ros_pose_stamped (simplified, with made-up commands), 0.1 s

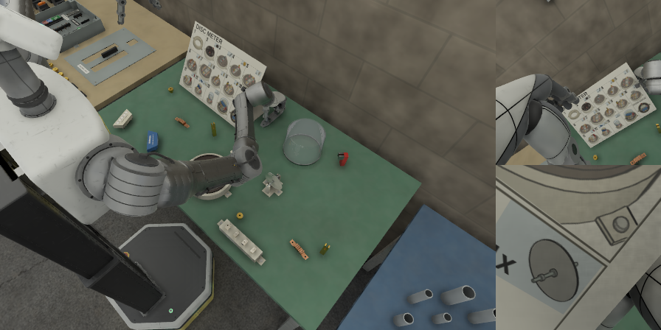R 779 -55 33, 3 -1 -100, 100 -5 3, 56, tips 11 2 133, 16 100 135, 7 47 80, -11 44 71. L 438 217 531, 0 0 -100, -100 0 0, 104, tips 9 10 133, 25 -112 135, 6 -113 135, -11 -113 131. Base. Camera 28 -598 1044, 40 36 -84, 68 -73 1
right_pose: {position: {x: 0.7794, y: -0.0549, z: 0.0332}, orientation: {x: 0.724, y: 0.690, z: 0.007, w: 0.011}}
right_gripper: {position: 0.0558}
right_thumb: {thumb_x: 0.0106, thumb_y: 0.0018, thumb_z: 0.1335}
right_index: {index_x: 0.0159, index_y: 0.1002, index_z: 0.1352}
right_middle: {middle_x: 0.0068, middle_y: 0.0474, middle_z: 0.0805}
right_ring: {ring_x: -0.0108, ring_y: 0.0435, ring_z: 0.0715}
left_pose: {position: {x: 0.4384, y: 0.2166, z: 0.5309}, orientation: {x: 0.707, y: -0.707, z: 0.000, w: 0.001}}
left_gripper: {position: 0.1037}
left_thumb: {thumb_x: 0.0088, thumb_y: 0.0100, thumb_z: 0.1331}
left_index: {index_x: 0.0249, index_y: -0.1125, index_z: 0.1348}
left_middle: {middle_x: 0.0065, middle_y: -0.1126, middle_z: 0.1353}
left_ring: {ring_x: -0.0113, ring_y: -0.1132, ring_z: 0.1313}
base: {forward: 0.0000, left: 0.0000, turn_left: 0.000}

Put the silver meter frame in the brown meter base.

right_pose: {position: {x: 0.7790, y: -0.0543, z: 0.0234}, orientation: {x: 0.723, y: 0.690, z: 0.008, w: 0.012}}
right_thumb: {thumb_x: 0.0110, thumb_y: 0.0017, thumb_z: 0.1335}
right_index: {index_x: 0.0164, index_y: 0.0999, index_z: 0.1349}
right_middle: {middle_x: 0.0068, middle_y: 0.0475, middle_z: 0.0805}
right_ring: {ring_x: -0.0108, ring_y: 0.0435, ring_z: 0.0719}
left_pose: {position: {x: 0.4385, y: 0.2166, z: 0.5309}, orientation: {x: 0.707, y: -0.707, z: -0.001, w: 0.000}}
base: {forward: 0.0000, left: 0.0001, turn_left: 0.000}
